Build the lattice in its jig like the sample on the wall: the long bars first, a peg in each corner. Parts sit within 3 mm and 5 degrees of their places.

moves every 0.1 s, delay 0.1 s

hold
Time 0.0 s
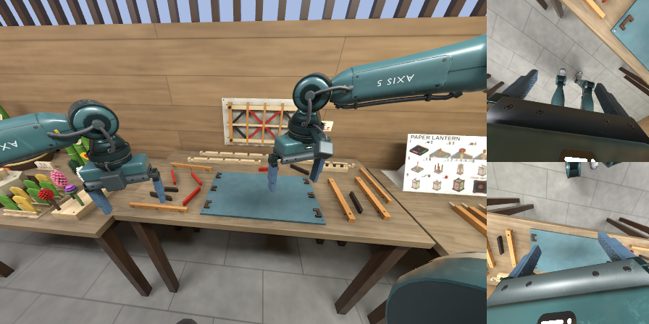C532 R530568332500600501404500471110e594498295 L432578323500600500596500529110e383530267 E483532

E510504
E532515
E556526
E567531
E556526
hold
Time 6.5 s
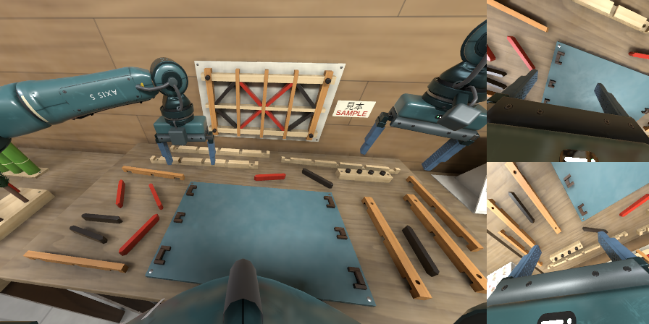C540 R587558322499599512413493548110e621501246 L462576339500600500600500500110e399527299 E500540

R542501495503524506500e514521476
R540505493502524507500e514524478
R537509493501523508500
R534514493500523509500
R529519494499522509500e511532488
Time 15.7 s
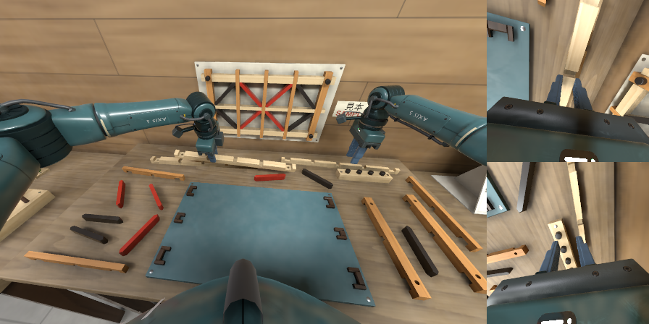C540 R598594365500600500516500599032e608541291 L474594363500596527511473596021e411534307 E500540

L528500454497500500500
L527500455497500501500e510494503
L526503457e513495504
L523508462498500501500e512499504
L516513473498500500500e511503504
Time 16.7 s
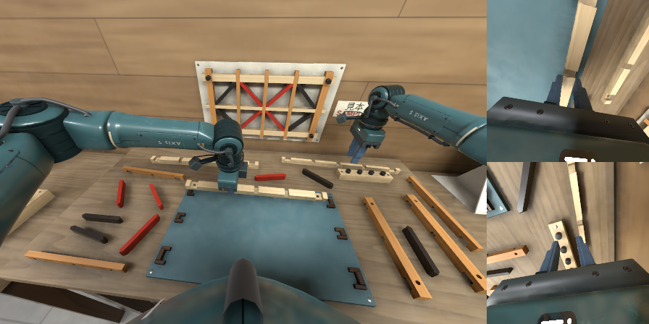C540 R598594365500600500516500599032e609541291 L489600337498597523510478597021e418533309 E500540

hold
hold
L506493500497502499500
L507488500494503498500
L508492500490503497500
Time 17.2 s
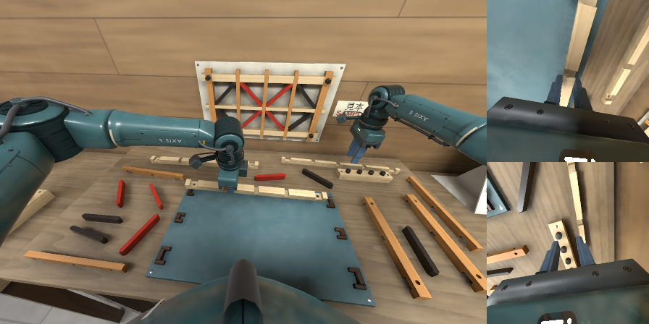C540 R598594365500600500516500599032e608541291 L489597337498599517511484598022e418532309 E500540

L508501500487502496500
L508506499488502497500
L509505499491503497500
L509502498495503497500
hold
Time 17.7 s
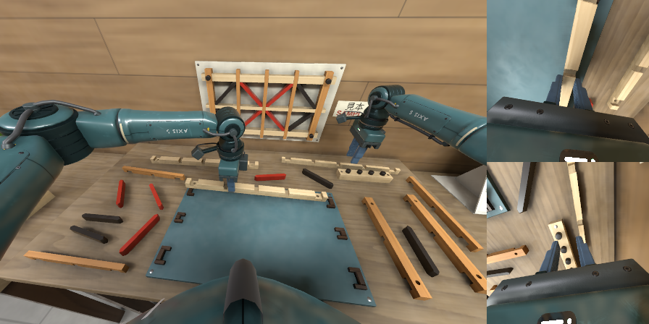C540 R598594365500600500516500599032e609541291 L490599337499600502510498599022e420535310 E500540

L507500499
L507500499
R501502502
R505507512501501500500 L507503498
R508514523 L508507498
R508526521 L509510498
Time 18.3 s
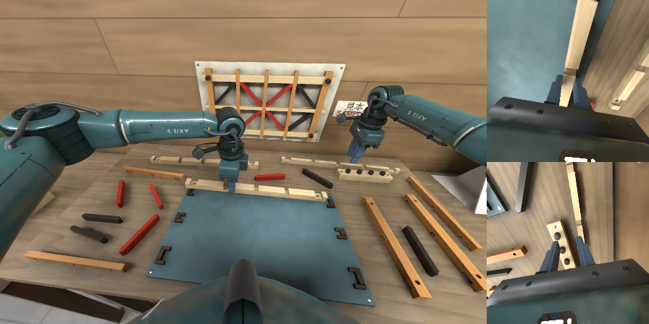C540 R599596369500600501517499599032e604542295 L490600337499600502510498599022e421536310 E500540

R505535512 L509510499
R503533504 L508508499
R501523501501500500468 L507506498500503497500
R500512500 L506505498500503496500
R501505500 L505506498499502496500
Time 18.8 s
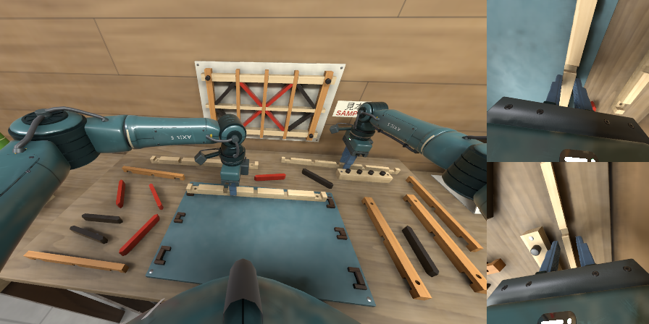C540 R601609373501600501517499599032e600548298 L491603337500600502511498599022e421538310 E500540

hold
L504506498
hold
hold
hold
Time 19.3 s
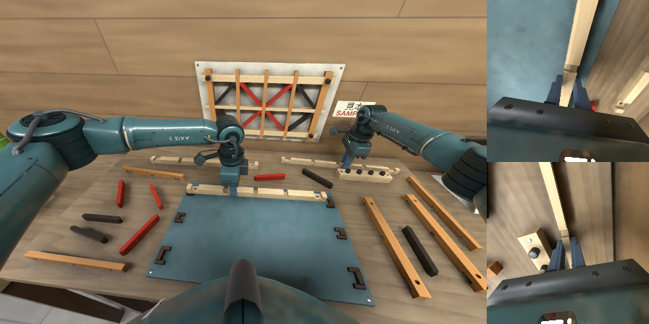C540 R601610373501600501517499599012e600548298 L491604337502600502510498599022e420538310 E500540

hold
L504499498
L504493498
L504489499
L503489499
L503493499
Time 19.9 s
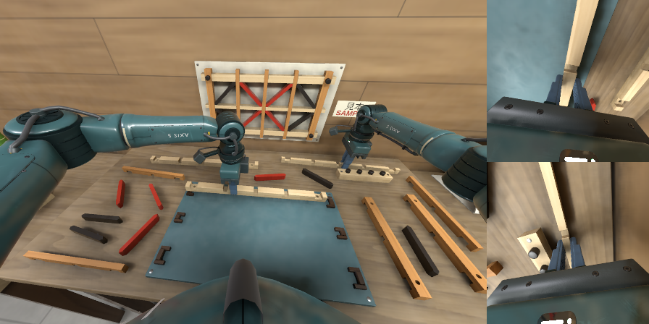C540 R601610373501600501517499599012e600548298 L491600337502600501510498599022e420537310 E500540

hold
L502499500
hold
L503499500
L507501499497503496500
L511502499495504494500
L511503498495504494500
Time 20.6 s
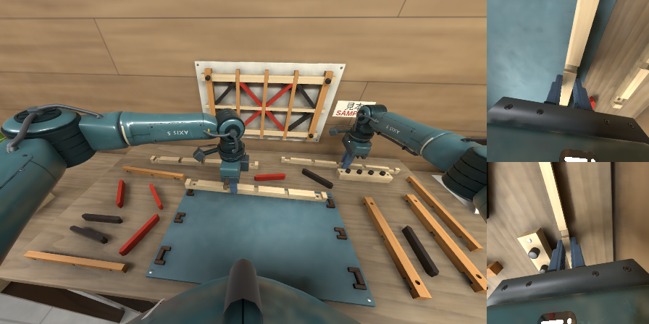C540 R601610373501600501517499599012e600548298 L492600337504600499511500599022e420538310 E500540

L510504498
L509507498
L509508498
L509507498
L507505499500503496500
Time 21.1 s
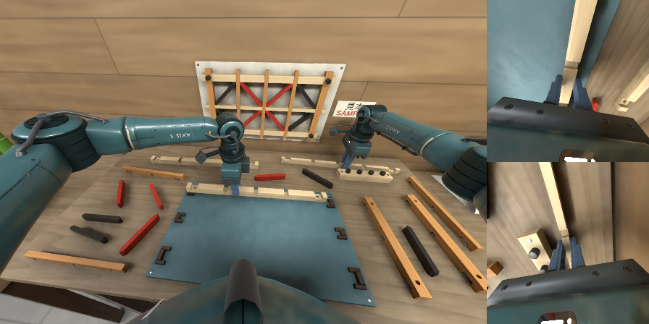C540 R601610373501600501517499599012e600548298 L493603337506600496512503599023e421540310 E500540

L506505499
L505506499
hold
L504506499499502498500
hold
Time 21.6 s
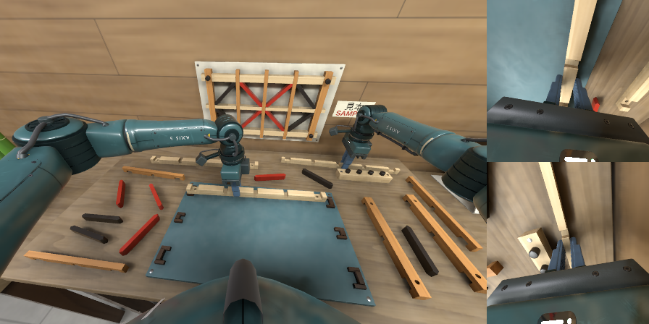C540 R601610373501600501517498599012e600548298 L494604337508600496512503599022e420541310 E500540

hold
L504499499
L504493499
L504488499
L504488499
L503493499
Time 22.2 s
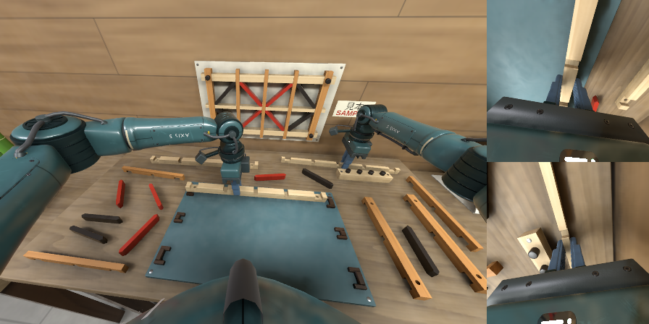C540 R601610373501600501517499599012e600548298 L494601337508600496512503599022e420539310 E500540

L503497499
hold
hold
L507500499501504496500
L511500498501505495500
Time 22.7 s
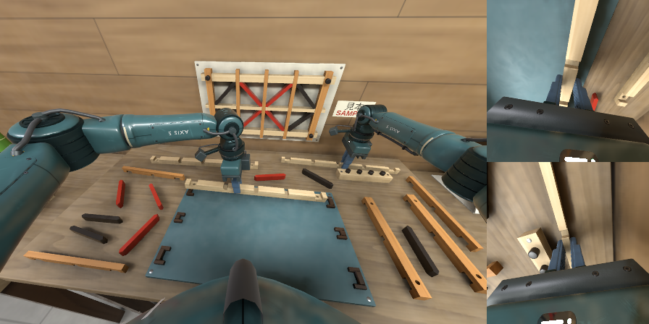C540 R601610373501600501517499599012e600548298 L494600337509600497513502599022e420539310 E500540

L511501498501505495500
L510502498
L509506498
L509508498
L509508498499503497500
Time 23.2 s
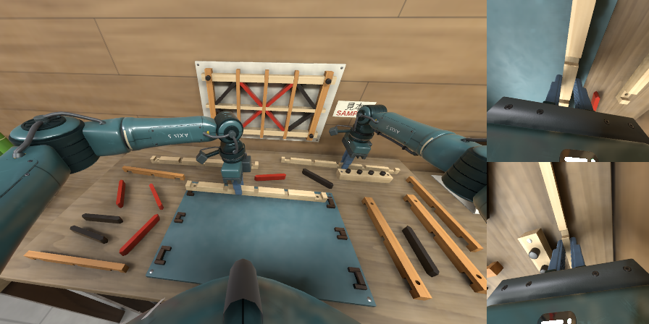C540 R601610373501600501517499599012e600548298 L496603336511599498515501599023e420540310 E500540

L508506498
L506504498499502496500
L506504498
hold
hold
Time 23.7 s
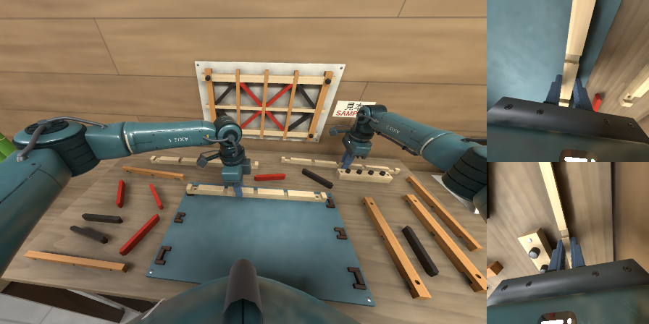C540 R601610373501600501517499599012e600548298 L496604336513599497515501599023e419542310 E500540

hold
L505498498500503498500
L505492498
L505488499
L505489499
L505493499
hold
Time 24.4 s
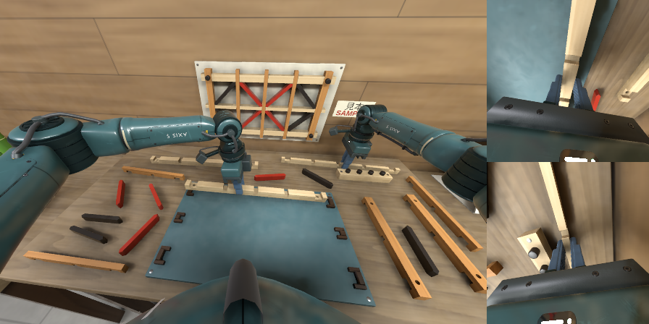C540 R601610373501600501517499599012e600548298 L496600336514599497515501599023e419540310 E500540

hold
hold
L508501498498504495500
L511502498497505493500
L512503498497504494500
L510503498
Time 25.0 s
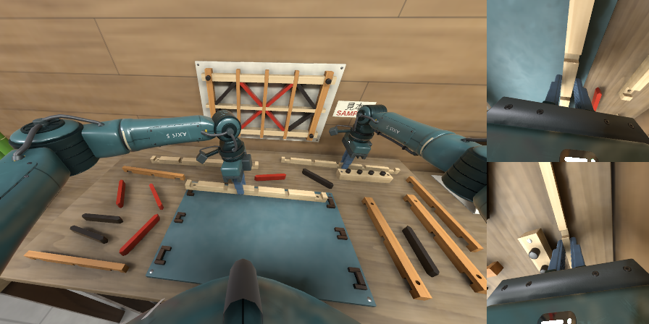C540 R601610373501600501517499599012e600548298 L498601336518598494517503599024e419542310 E500540

L509506497
L509508497
L508508498499503497500
L507506498499503496500
L506505498
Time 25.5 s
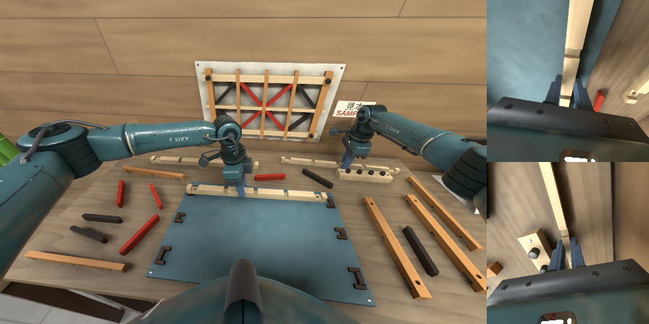C540 R601610373501600501517499599012e600548298 L498604336519598494517503598024e419544310 E500540

L505505498
L505506498
hold
hold
L504505498499503498500
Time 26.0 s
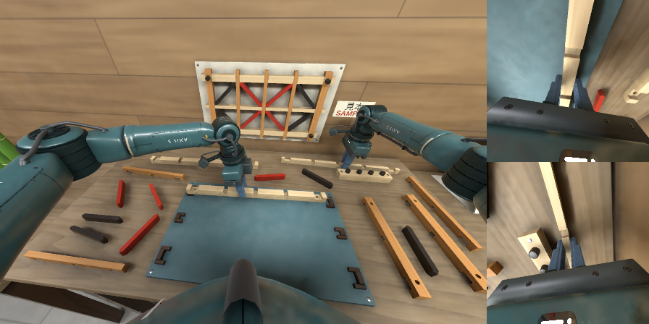C540 R601610373501600501517499599012e600548298 L499604336520598494518503598023e419544310 E500540

hold
hold
L504505498499502499518
hold
hold
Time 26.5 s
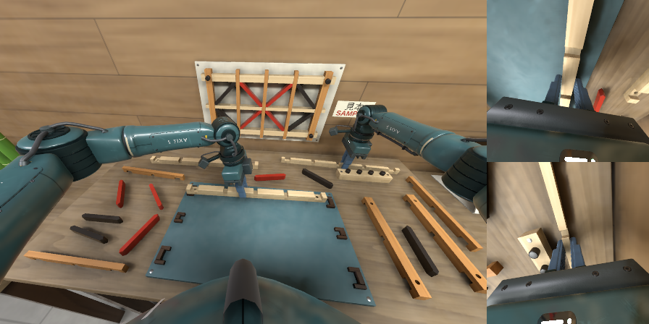C540 R600610373501600501517499599012e600548298 L499605335521597493519503598034e419545310 E500540

hold
L500499501
L504498501501499503500
L510497500501497507500
L516499499502494511500
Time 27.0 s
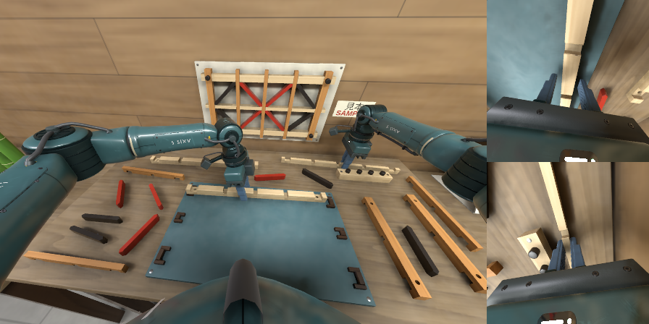C540 R601610373501600501517499599012e600548298 L501605335517598493517503598041e422544311 E500540

L518502499502493513500
L517503500502494511500
L512502500501495508500
L506501500
hold
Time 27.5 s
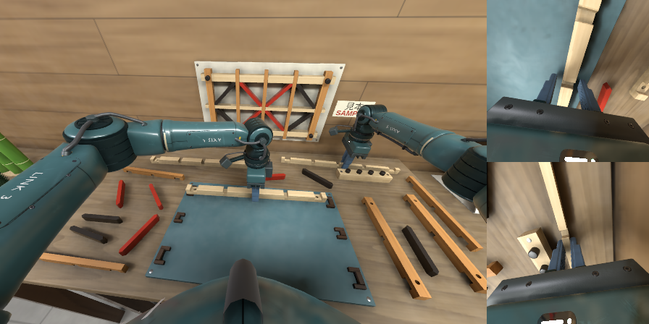C540 R600610373501600501517499599012e600548298 L508606335501600497507503600041e437541313 E500540

hold
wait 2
L498501500501500501500
L497501500502500502460
L498500500502500502460
L499500500501500501460
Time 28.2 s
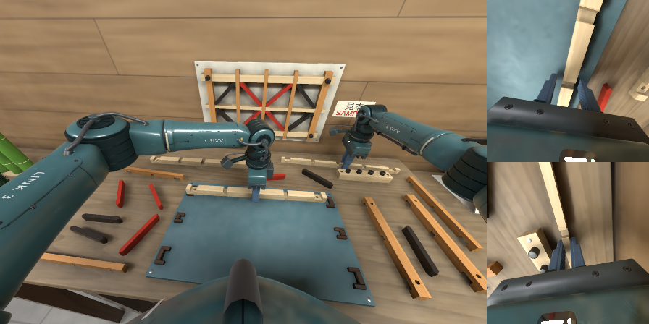C540 R601610373501600501517499599012e600548298 L508606335500600499507501600036e437540313 E500540

L500500500
hold
hold
L500499501
L500492500
L501485500500501500500
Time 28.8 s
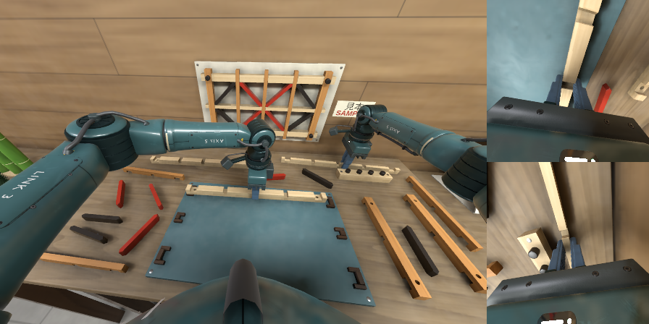C540 R601610373501600501517499599012e600548298 L508606335499600499507501600022e437540313 E500540

L505487499500503500500
L508494497500504499500
L506499497
L503499499500501500500
L501500500
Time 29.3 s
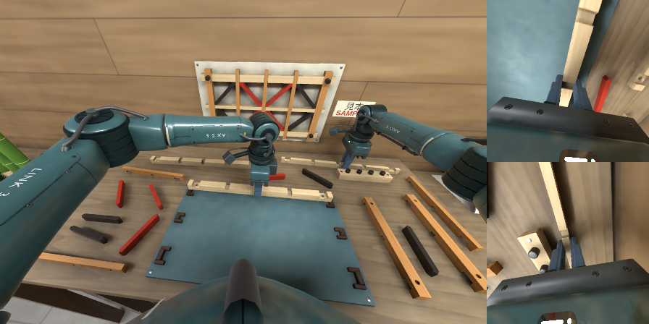C540 R601610373501600501517499599012e600548298 L510602334500600499511501599022e438538313 E500540

hold
hold
L500504500
L500508500500500501500
L501511500
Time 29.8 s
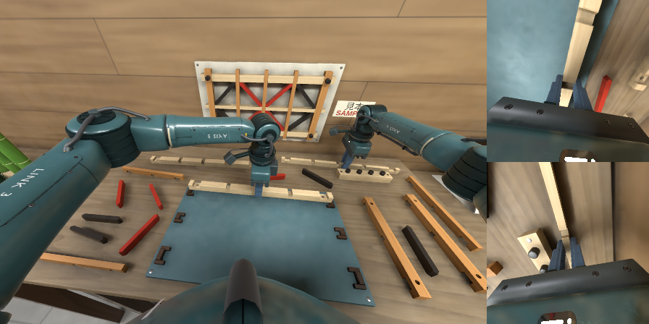C540 R601610373501600501517499599012e600548298 L510603334499600499512501599022e439539313 E500540

L502510500
L501507500500500499500
L501504500
L500504500500500499500
L500504500500500499500
